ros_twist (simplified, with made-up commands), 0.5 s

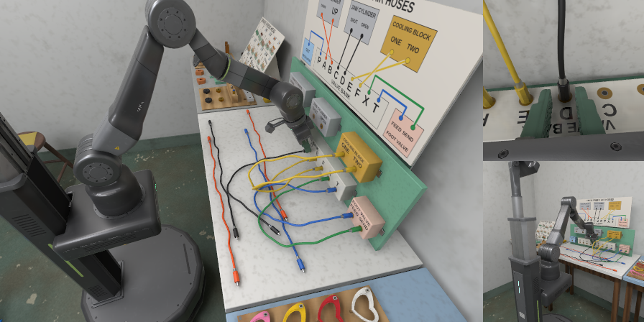R 718 -66 882, 43 -6 -90, 14 99 0, 25. Base. Camera 278 -635 1439, 24 70 -68, 94 -33 0

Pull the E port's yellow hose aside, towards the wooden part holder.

twist: {linear: {x: -0.196, y: -0.017, z: 0.013}, angular: {x: 0.03, y: 0.07, z: -0.37}}
gripper: {position: 0.025}
cmd_vel: {linear: {x: 0.000, y: 0.000}, angular: {z: 0.000}}
